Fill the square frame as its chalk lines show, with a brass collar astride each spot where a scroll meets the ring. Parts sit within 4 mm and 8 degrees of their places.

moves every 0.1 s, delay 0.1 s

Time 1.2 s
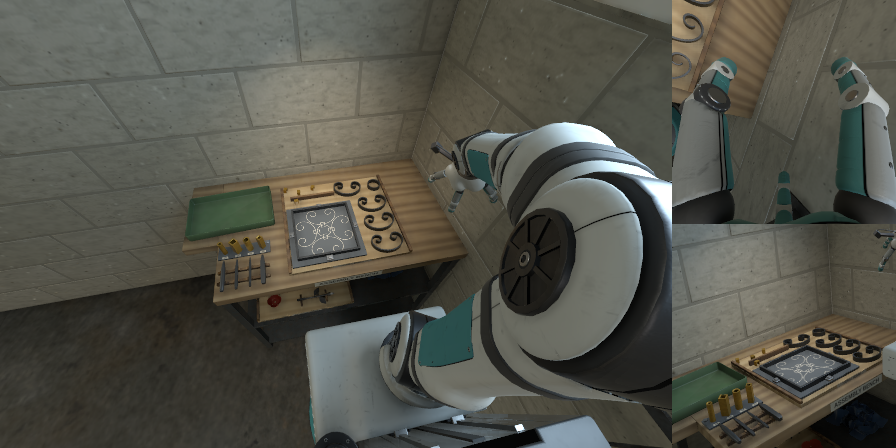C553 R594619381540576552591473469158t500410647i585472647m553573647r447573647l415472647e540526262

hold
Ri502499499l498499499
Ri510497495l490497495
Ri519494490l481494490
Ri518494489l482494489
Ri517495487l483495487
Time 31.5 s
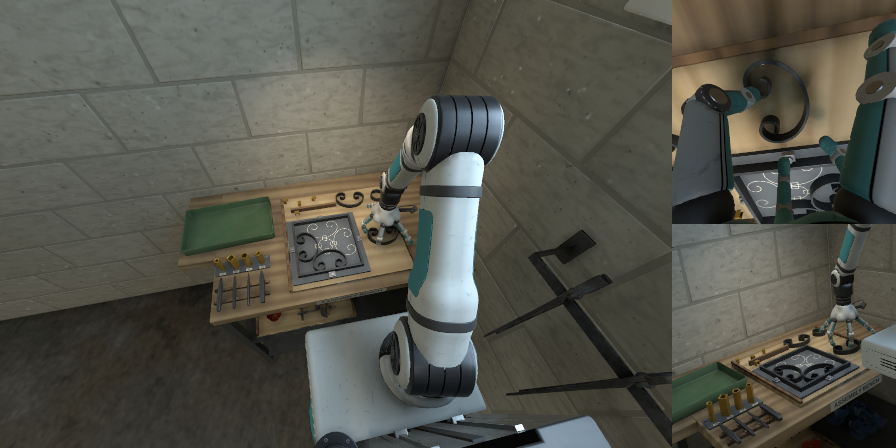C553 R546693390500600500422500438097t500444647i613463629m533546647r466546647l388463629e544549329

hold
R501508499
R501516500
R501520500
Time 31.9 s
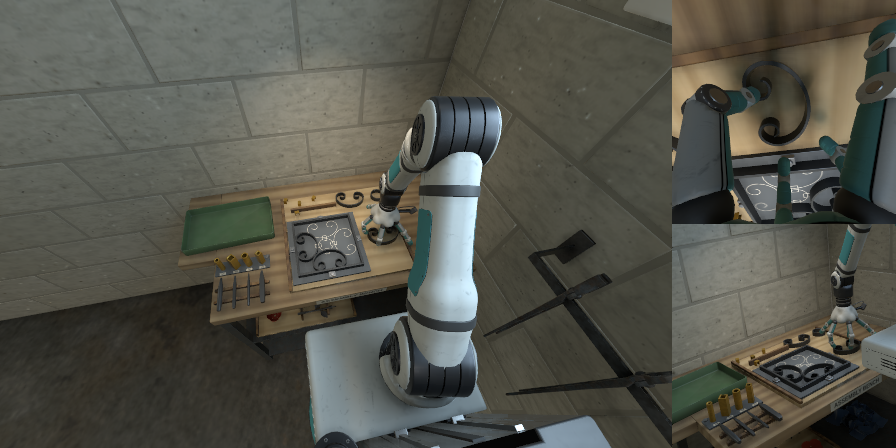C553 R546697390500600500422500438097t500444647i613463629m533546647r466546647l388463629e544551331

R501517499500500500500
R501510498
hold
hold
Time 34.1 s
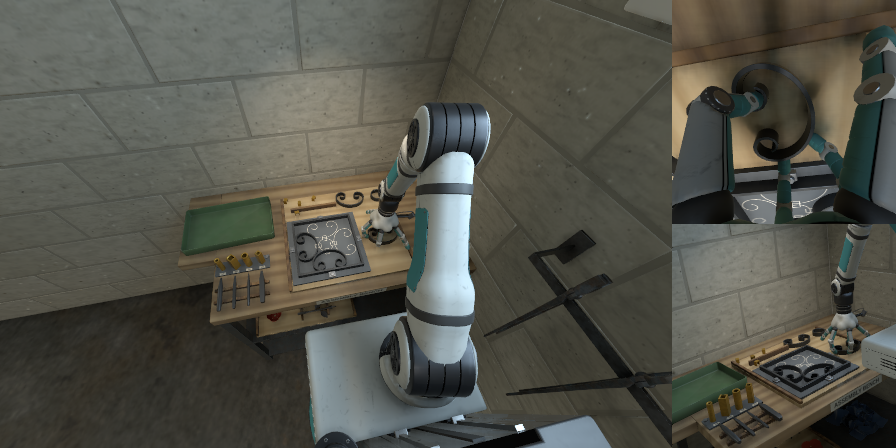C553 R546702390500600500422500438078t500450646i608465633m522532646r469543646l392465633e544554334

Ri494502505l506502505
Ri494502504l506502504
Rt500519495i494502504l506502504
Ri493502504l507502504
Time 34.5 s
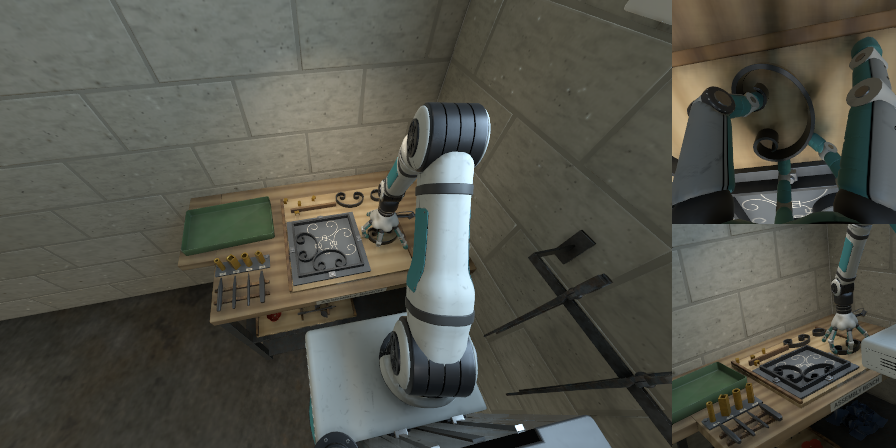C553 R546702390500600500422500438078t500450647i600468639m522532647r470543646l399468639e544554334

R500494499i493502504l507502504
R501488499i493502504l507502504
R501482499i494502503l507502503
R500479499500501500500
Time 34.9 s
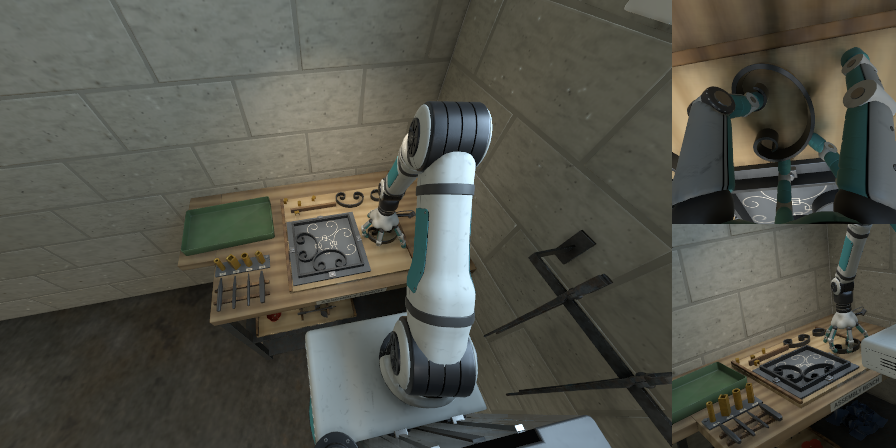C553 R546699390500600500422500438078t500450646i593470643m523532647r470543646l407470643e544552331

R494478499500509500500
R487479499500519500500
R479484498500527500500
R473489498500532500500
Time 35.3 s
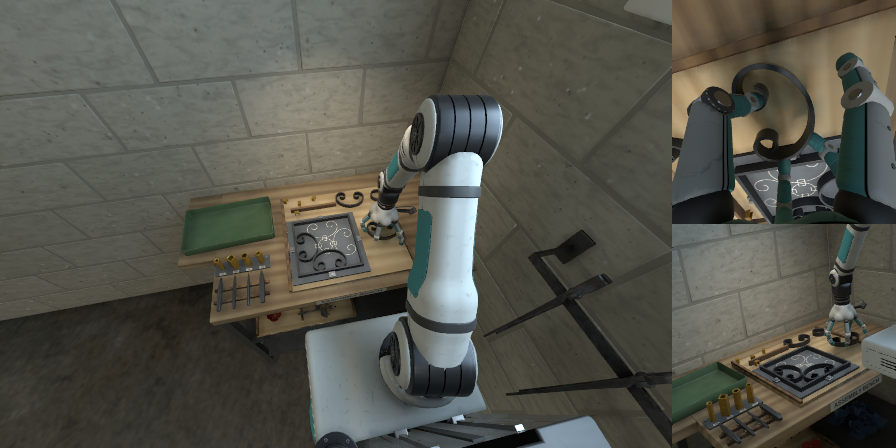C553 R543691390500600500412500453078t500450646i590471645m523532647r470543646l411471645e542547327

R470493498500535500500
R471496498500537500500
R472498497500537501500
R472498497500536501500
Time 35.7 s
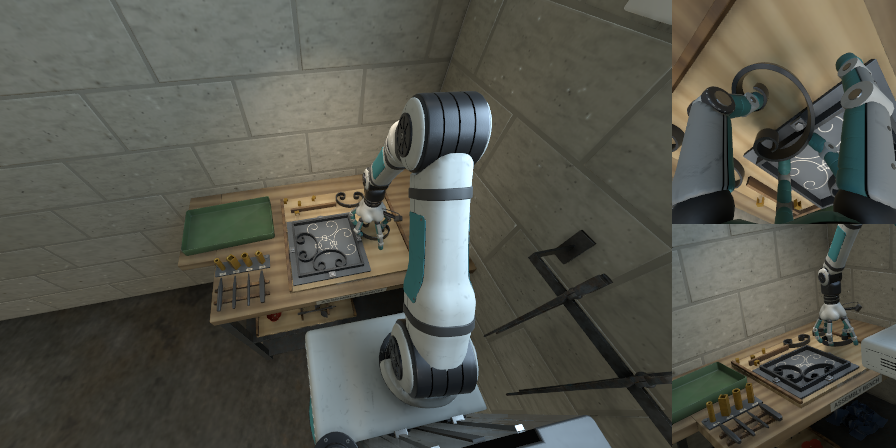C553 R530689389501600500400501504078t500450646i590471645m523532647r470543646l411471645e536547325

R472498498500536500500
R471499498500536500500
R470500497500535501500
R471502497500533501500
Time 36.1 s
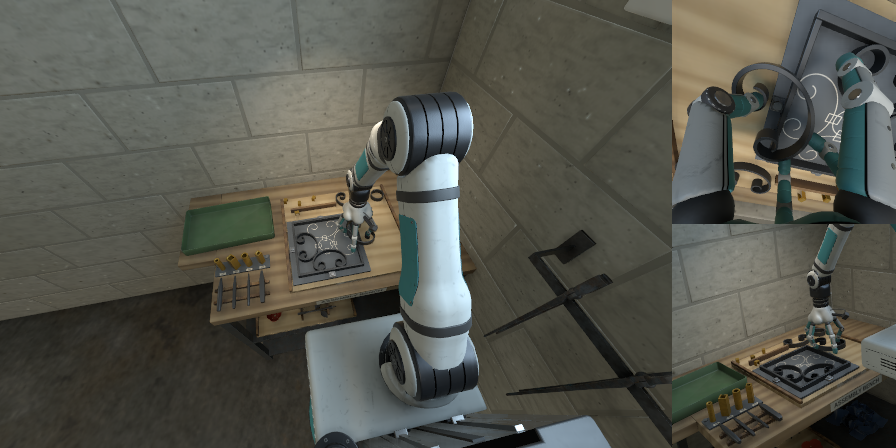C553 R517689389500600500416500554078t500450646i590471645m523532647r470543646l411471645e530547325

R478506498500525500500
R486510499500516500500
R494507499500508501500
hold
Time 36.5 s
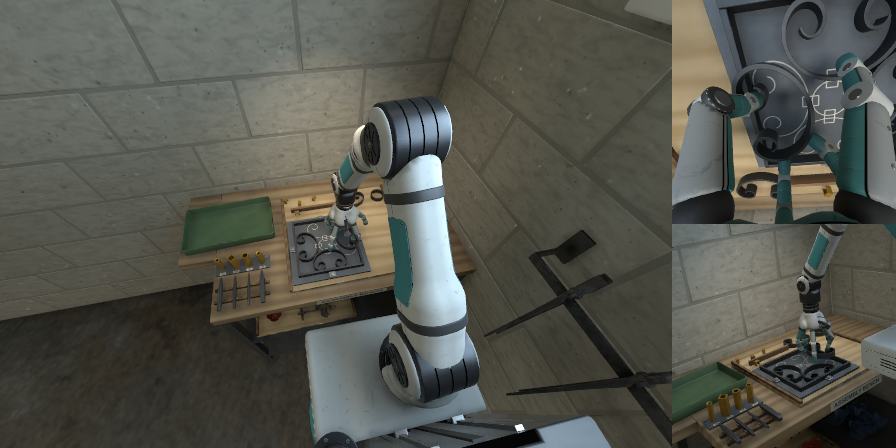C553 R509692388500600500437500578078t500450646i590471645m523532647r470543646l411471645e526550327

hold
hold
hold
R501501500
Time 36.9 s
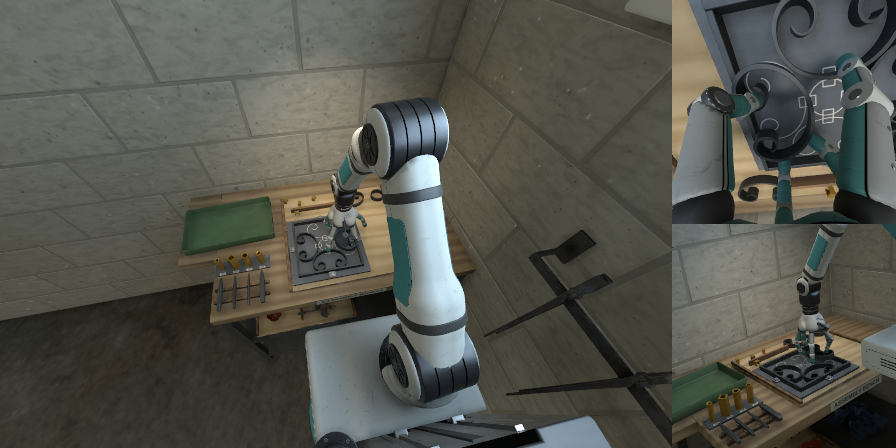C553 R509692388500600500438500579078t500450646i590471645m523532647r470543646l411471645e526550327

R501503500
R501504499499500500500
R501504499
R501505499
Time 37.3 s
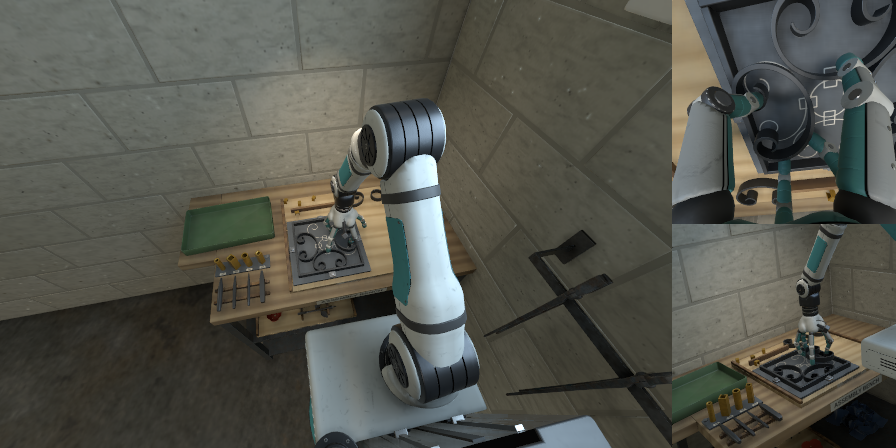C553 R508695388500600499438500579078t500450646i590471645m523532647r470543646l411471645e526551329

R501506499
R502507498
R502506498
R502504499
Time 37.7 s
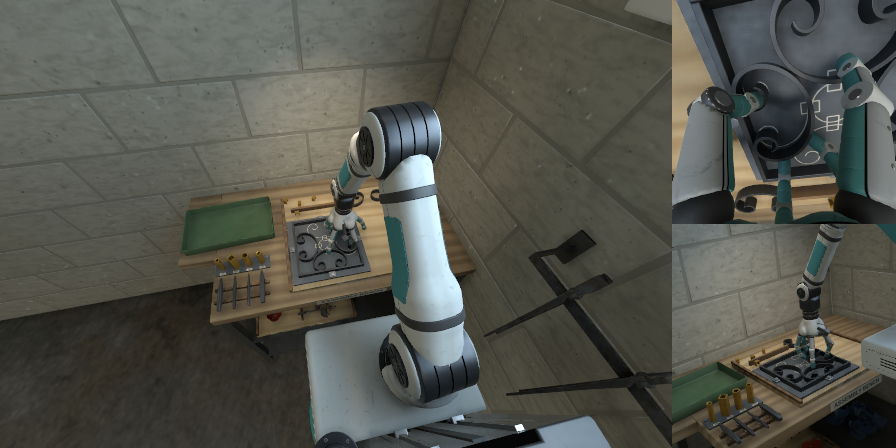C553 R509698388500600499438500578078t500450646i590471645m523532647r470543646l411471645e525553330

R501502500
R501501500
hold
hold
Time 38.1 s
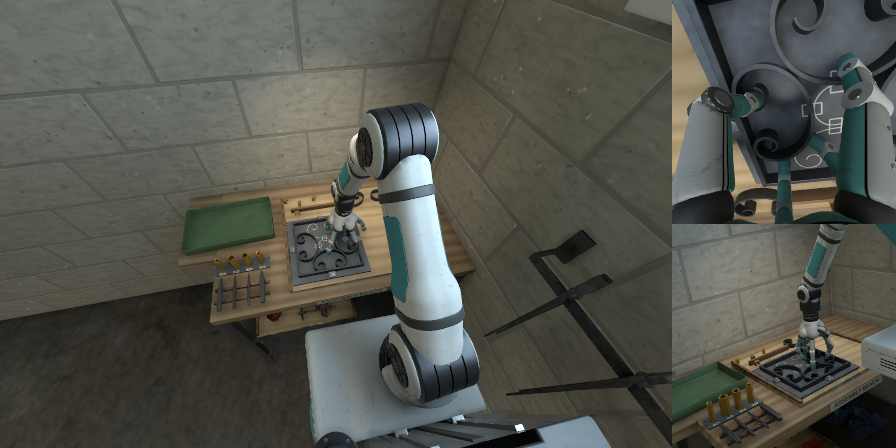C553 R509699388500600499438500578078t500450647i590471645m523532647r470543646l411471645e525554331

hold
R501499499t500510498m496492498r505493499
Rt500501500m500499500r500500501
Rt500499500m500501500r499500500
Rr499500500
Rt500499500m500501500r500500499
R501499499i501500499m501501500r500501500l498499499
Rt500496500i504499498m504504500r497504500l496499498
Rt500493500i513496492m507509500r495506500l486496493
Rt500495500i516495490m508510500r496504500l486495492
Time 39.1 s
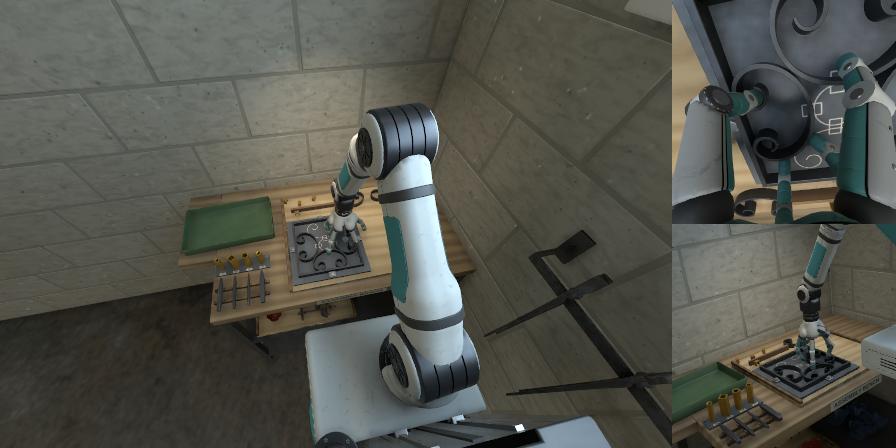C553 R509699388500600499438500578085t500447647i591471644m525535647r468545647l410471644e525554331

Rt500499500i512496492m506508500r499501500l485495490
R501495499i508497494r501499500l489496491
R501490499t500499500i506498495m503504500r499500500l492497493
R501485499t500495500i505498496m504506500r498503500
